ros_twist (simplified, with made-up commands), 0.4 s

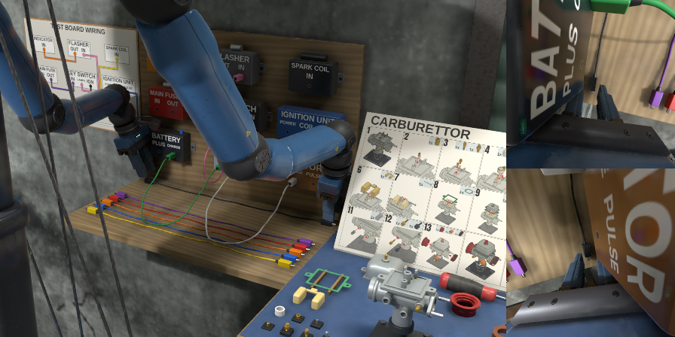R 641 -300 40, 28 11 -96, 96 0 28, 26. L 637 256 40, 22 -23 -95, -97 1 -23, 27. Base. Camera -676 -776 677, 83 44 -36, 47 -88 2

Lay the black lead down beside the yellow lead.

right_twist: {linear: {x: 0.001, y: 0.003, z: -0.044}, angular: {x: -0.02, y: -0.01, z: 0.00}}
right_gripper: {position: 0.026}
left_twist: {linear: {x: 0.004, y: -0.004, z: -0.042}, angular: {x: 0.00, y: 0.00, z: -0.02}}
left_gripper: {position: 0.027}
cmd_vel: {linear: {x: 0.000, y: 0.000}, angular: {z: 0.000}}
